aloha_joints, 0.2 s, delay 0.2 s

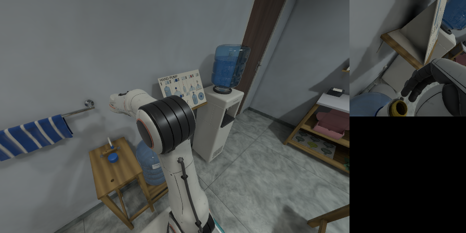R joints -2 12 101 -65 81 78, 606 -115 159, 0 -3 -100, 14 -99 3, 46, tips 21 33 176, 34 100 178, 9 100 178, -14 58 91, -31 57 81. Torso joints 396. Base. Camera 11 104 698, 64 -48 -60, -60 -80 0
[-0.043, 0.212, 1.769, -1.136, 1.414, 1.361, 0.34, 0.021, 0.033, 0.176, 0.034, 0.100, 0.178, 0.009, 0.100, 0.178, -0.014, 0.058, 0.091, -0.031, 0.057, 0.081, 0.396, 0.000, 0.000, 0.000]

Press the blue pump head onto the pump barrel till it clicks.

[-0.157, 0.197, 1.706, -1.156, 1.561, 1.313, 0.50, 0.021, 0.022, 0.177, 0.034, 0.111, 0.178, 0.009, 0.111, 0.178, -0.014, 0.057, 0.094, -0.030, 0.055, 0.084, 0.396, 0.000, 0.000, 0.000]
